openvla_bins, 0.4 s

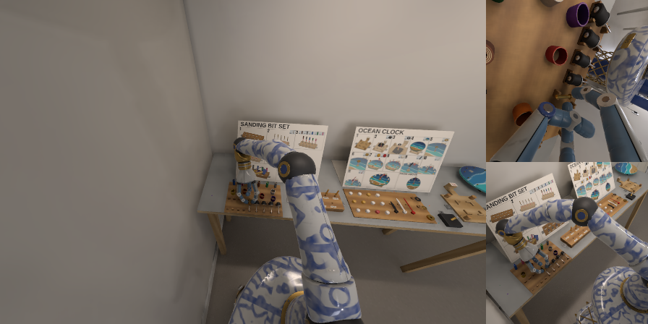R 32 174 747, 15 98 16, -22 19 -96, 26, tips 0 28 102, 15 8 147, -14 9 146. Base. Camera 1541, 0 -69 -72

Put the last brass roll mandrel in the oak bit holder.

128 132 132 128 128 128 46 128 128 128 128 128 128 128 128 128 128 128 128
